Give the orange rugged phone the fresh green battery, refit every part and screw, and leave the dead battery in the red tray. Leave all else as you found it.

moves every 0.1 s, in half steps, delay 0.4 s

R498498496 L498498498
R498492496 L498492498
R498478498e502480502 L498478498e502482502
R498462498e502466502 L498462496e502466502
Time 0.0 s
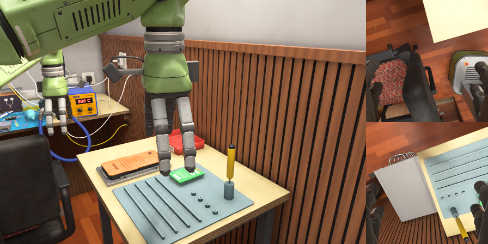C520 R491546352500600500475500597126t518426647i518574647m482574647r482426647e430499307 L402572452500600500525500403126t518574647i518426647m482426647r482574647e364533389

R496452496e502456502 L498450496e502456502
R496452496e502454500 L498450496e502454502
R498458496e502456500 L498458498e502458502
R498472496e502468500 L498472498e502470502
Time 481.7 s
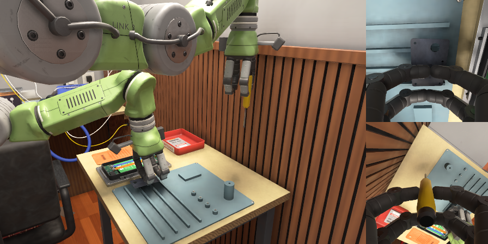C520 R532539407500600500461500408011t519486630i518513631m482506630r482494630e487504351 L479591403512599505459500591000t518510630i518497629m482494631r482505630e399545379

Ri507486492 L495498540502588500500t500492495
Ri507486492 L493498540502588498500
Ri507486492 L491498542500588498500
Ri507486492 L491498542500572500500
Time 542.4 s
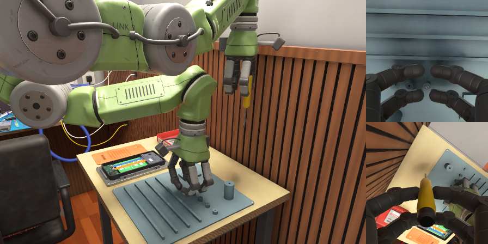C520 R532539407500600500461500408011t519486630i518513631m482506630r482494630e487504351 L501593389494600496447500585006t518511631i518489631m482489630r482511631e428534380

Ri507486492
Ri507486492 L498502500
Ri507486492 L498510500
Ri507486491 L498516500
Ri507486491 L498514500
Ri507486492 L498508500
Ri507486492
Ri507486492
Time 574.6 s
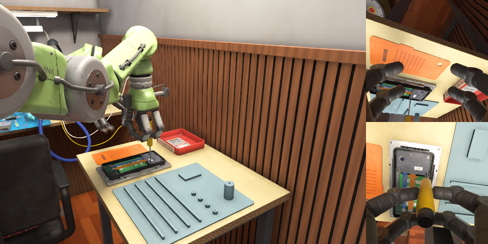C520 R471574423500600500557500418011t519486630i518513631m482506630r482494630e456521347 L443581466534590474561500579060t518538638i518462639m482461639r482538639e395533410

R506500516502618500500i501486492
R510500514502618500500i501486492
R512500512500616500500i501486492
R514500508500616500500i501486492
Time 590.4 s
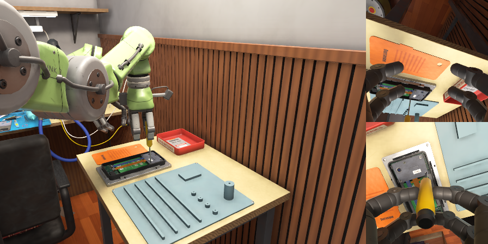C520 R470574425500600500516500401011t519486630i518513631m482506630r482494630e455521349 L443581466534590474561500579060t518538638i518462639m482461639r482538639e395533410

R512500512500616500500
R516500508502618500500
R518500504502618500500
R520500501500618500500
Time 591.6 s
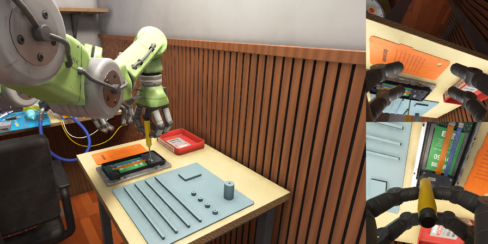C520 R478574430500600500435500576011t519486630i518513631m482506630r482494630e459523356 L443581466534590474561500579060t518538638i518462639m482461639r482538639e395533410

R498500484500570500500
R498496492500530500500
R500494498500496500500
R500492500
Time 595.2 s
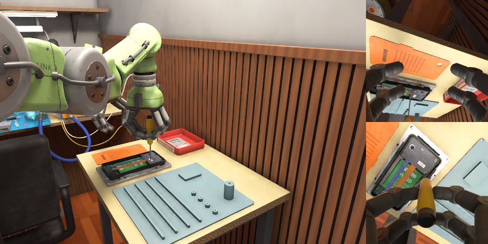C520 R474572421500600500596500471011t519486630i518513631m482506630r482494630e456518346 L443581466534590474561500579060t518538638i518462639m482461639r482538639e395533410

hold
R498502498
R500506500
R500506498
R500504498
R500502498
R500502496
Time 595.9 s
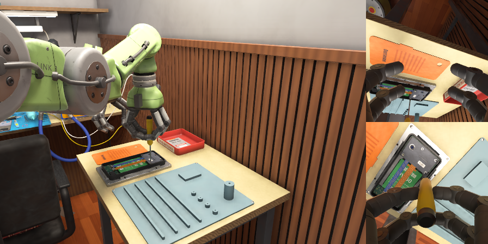C520 R474573421500600500596500471011t519486630i518513631m482506630r482494630e456518346 L443581466534590474561500579060t518538638i518462639m482461639r482538639e395533410

R500502496
hold
hold
R494500498500522500500
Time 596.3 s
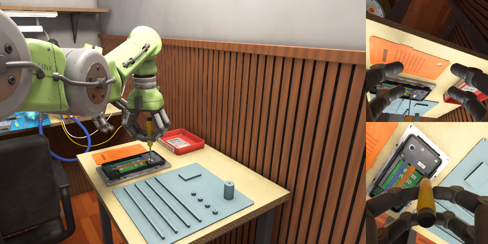C520 R474574421500600500596500471011t519486630i518513631m482506630r482494630e457519346 L443581466534590474561500579060t518538638i518462639m482461639r482538639e395533410

R488500500500548500500
R486500502500572500500
R486500506500590500500
R486500508500598500500
R488500510500600500500
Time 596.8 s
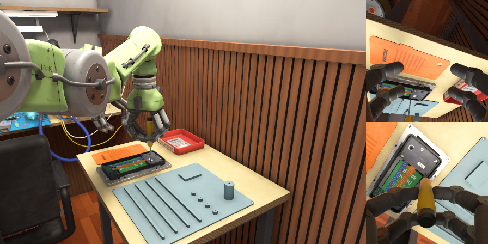C520 R474574421500600500594500465011t519486630i518513631m482506630r482494630e456519346 L443581466534590474561500579060t518538638i518462639m482461639r482538639e395533410

R492500512500602500500
R494500514502600500500
R496500514502600500500
R500500514500600502500
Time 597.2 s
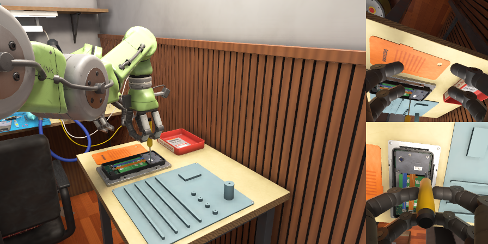C520 R471574423501600500557500418011t519486630i518513631m482506630r482494630e455521347 L443581466534590474561500579060t518538638i518462639m482461639r482538639e395533410

R504500514500600502500
R506500512500598500500
R506500508502582500500
R506500504502560500500
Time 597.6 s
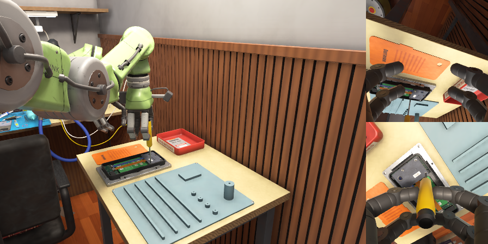C520 R470574426501600500478500403011t519486630i518513631m482506630r482494630e455522352 L443581466534590474561500579060t518538638i518462639m482461639r482538639e395533410

R502496500500524500500
R500492496500494500500
R498486496
R498482496500490500500
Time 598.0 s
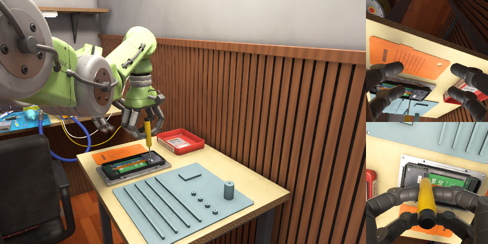C520 R471574429500600500427500432011t519486630i518513631m482506630r482494630e456522354 L443581466534590474561500579060t518538638i518462639m482461639r482538639e395533410

R500486494500472500500
R500494492500446500500
R502498488500418500500
R506498486500396500500
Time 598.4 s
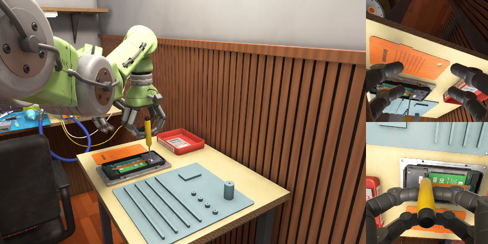C520 R471573429500600500422500437011t519486630i518513631m482506630r482494630e456521354 L443581466534590474561500579060t518538638i518462639m482461639r482538639e395533410

R510500484500386500500
R514498484500384500500
R518498484500384500500
R520498487500384500500
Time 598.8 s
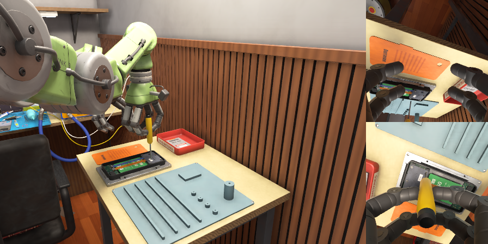C520 R471571428500600500450500413011t519486630i518513631m482506630r482494630e456520353 L443581466534590474561500579060t518538638i518462639m482461639r482538639e395533410

R524498491500384500500
R526498493500384500500
R528498499500384500500
R528498501500388500500
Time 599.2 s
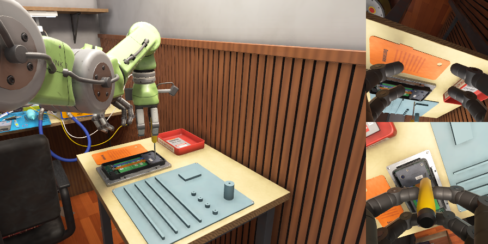C520 R474572426500600500532500405011t519486630i518513631m482506630r482494630e457519351 L443581466534590474561500579060t518538638i518462639m482461639r482538639e395533410

R524496503502406500500
R518498502502430500500
R510498500500460500500
hold
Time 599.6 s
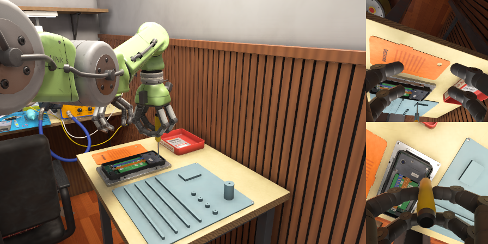C520 R479572425500600500592500462011t519486630i518513631m482506630r482494630e459516350 L443581466534590474561500579060t518538638i518462639m482461639r482538639e395533410

hold
hold
hold
hold
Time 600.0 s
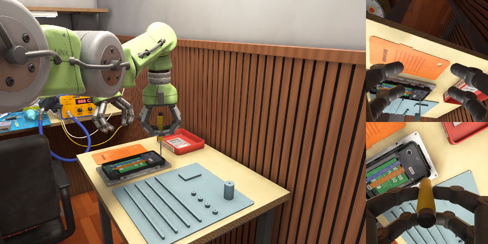C520 R484572426500600500599500514011t519486630i518513631m482506630r482494630e461513352 L443581466534590474561500579060t518538638i518462639m482461639r482538639e395533410

hold
R498504496
R498508496500498500500
R498506496
R500504496
R500504496
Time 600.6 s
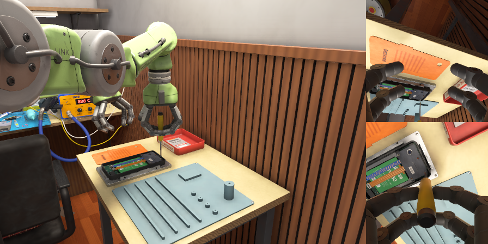C520 R484572426500600500599500514011t519486630i518513631m482506630r482494630e461513352 L443581466534590474561500579060t518538638i518462639m482461639r482538639e395533410

R500504498
R500502498
hold
hold
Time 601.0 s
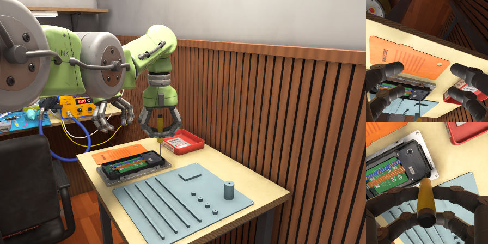C520 R483573426500600500599500515011t519486630i518513631m482506630r482494630e461513351 L443581466534590474561500579060t518538638i518462639m482461639r482538639e395533410

R494500496500526500500
R488500496500556500500
R482500498500586500500
R480500499500606500500
R480500503500614500500
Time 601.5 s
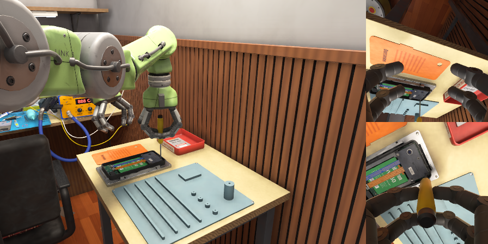C520 R483574426500600500599500515011t519486630i518513631m482506630r482494630e461513352 L443581466534590474561500579060t518538638i518462639m482461639r482538639e395533410

R482500508500616500500
R484500512500618500500
R488500514500618500500
R492500514500618500500
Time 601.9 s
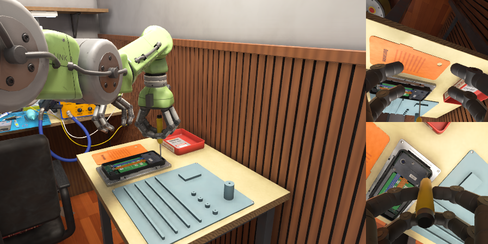C520 R480574426500600500591500459011t519486630i518513631m482506630r482494630e460516351 L443581466534590474561500579060t518538638i518462639m482461639r482538639e395533410

R496500516502618500500
R502500518502616500500
R506500516500616500500
R510500514500618500500
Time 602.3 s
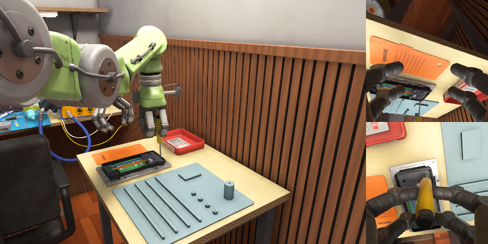C520 R477574429500600500529500404011t519486630i518513631m482506630r482494630e459518354 L443581466534590474561500579060t518538638i518462639m482461639r482538639e395533410

R514500512502618500500
R516500508502618500500
R518500504500616500500
R518500500500616500500
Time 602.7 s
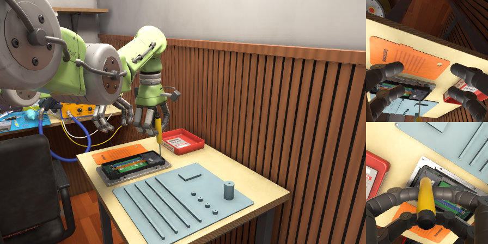C520 R477574433500600500446500416011t519486630i518513631m482506630r482494630e459517358 L443581466534590474561500579060t518538638i518462639m482461639r482538639e395533410

R518500496502616500500
R518500492502618500500
R518500488502618500500
R516500484500618500500
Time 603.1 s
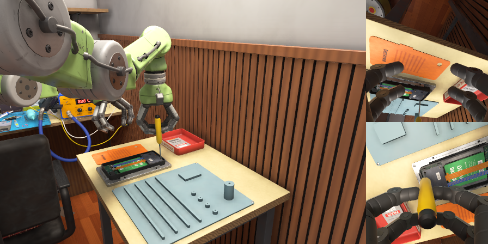C520 R480574435500600499401500486011t519486630i518513631m482506630r482494630e461516361 L443581466534590474561500579060t518538638i518462639m482461639r482538639e395533410

R512500482500616500500
R509500480502616500500
R507500478502614500500
R503500480500596500500
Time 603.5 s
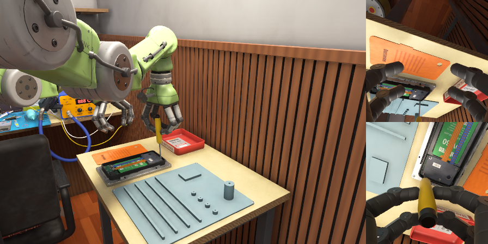C520 R484574435500600500425500566011t519486630i518513631m482506630r482494630e463517361 L443581466534590474561500579060t518538638i518462639m482461639r482538639e395533410

R500500484500570500500
R500496492500530500500
R500494498500498500500
R500492500500488500500
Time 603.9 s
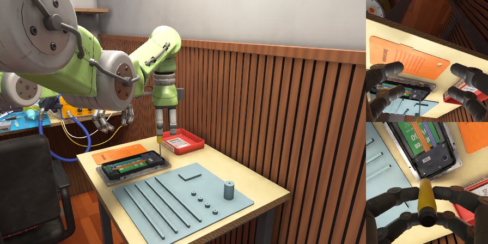C520 R486574431500600500500500600011t519486630i518513631m482506630r482494630e464521358 L443581466534590474561500579060t518538638i518462639m482461639r482538639e395533410

R498492498500490500500
R498492502500472500500
R498496506500446500500
R498496512502418500500
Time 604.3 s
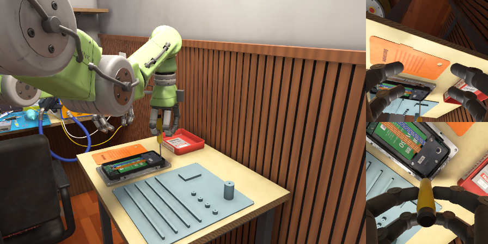C520 R487574430500600500527500596011t519486630i518513631m482506630r482494630e464522357 L443581466534590474561500579060t518538638i518462639m482461639r482538639e395533410

R494498514502398500500
R490498514500388500500
R486496512500384500500
R482496508500384500500
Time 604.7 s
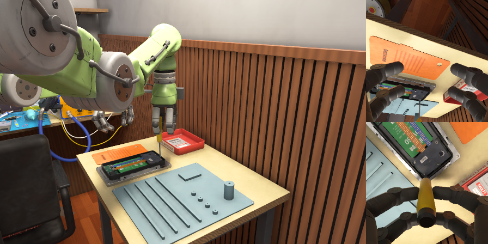C520 R486573431500600500505500600011t519486630i518513631m482506630r482494630e464520358 L443581466534590474561500579060t518538638i518462639m482461639r482538639e395533410

R480498503500384500500
R480498499500386500500
R480496495502386500500
R480498489500384500500
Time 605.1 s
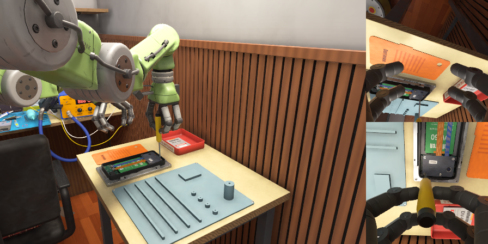C520 R485572435500600500433500574011t519486630i518513631m482506630r482494630e463517361 L443581466534590474561500579060t518538638i518462639m482461639r482538639e395533410

R480498487500384500500
R484498484500386500500
R488498482500386500500
R491498478500384500500
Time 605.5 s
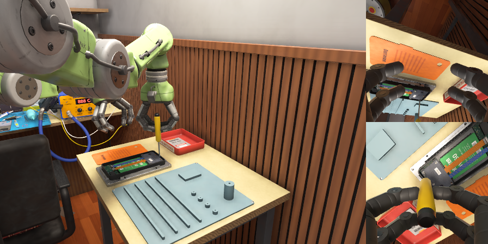C520 R480572435500600500400500499011t519486630i518513631m482506630r482494630e461516360 L443581466534590474561500579060t518538638i518462639m482461639r482538639e395533410

R495498476500384500500
R499498476500384500500
R503498478500384500500e500488484 Le502502502
R509498478500384500500e502486486 Le502504502
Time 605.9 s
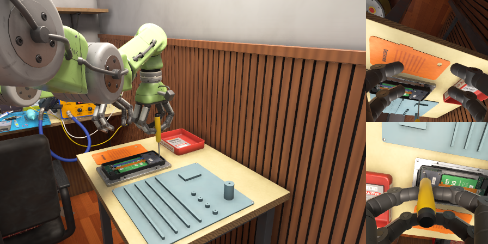C520 R477572433500600500435500424011t519486630i518513631m482506630r482494630e459517358 L443581466534590474561500579060t518538638i518462639m482461639r482538639e395533410

R513498480498384500500
R514498482498384500500
R516496486500388500500
R516498490500406500500
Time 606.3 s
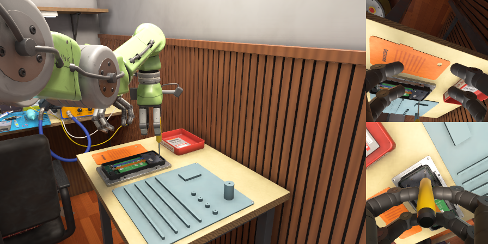C520 R477572429500600500514500401011t519486630i518513631m482506630r482494630e458517353 L443581466534590474561500579060t518538638i518462639m482461639r482538639e395534410

R512498494500430500500
R506498496500460500500
hold
hold
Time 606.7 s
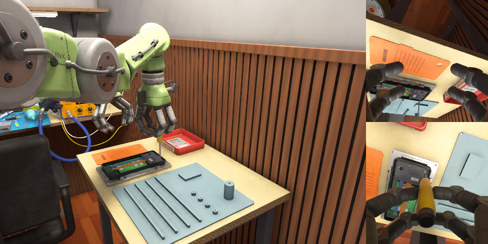C520 R480572426500600500583500444011t519486630i518513631m482506630r482494630e459515351 L443581466534590474561500579060t518538638i518462639m482461639r482538639e395534410

hold
hold
hold
hold
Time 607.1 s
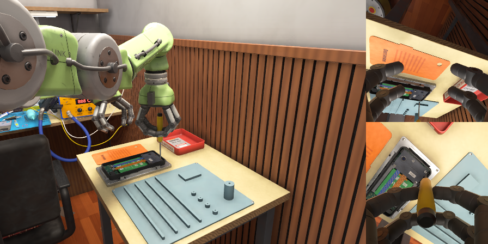C520 R481572425500600500597500475011t519486630i518513631m482506630r482494630e460514351 L443581466534590474561500579060t518538638i518462639m482461639r482538639e395534410

R500502500
R502504500
R502504500
R500504498
R498504498
R498504496
hold
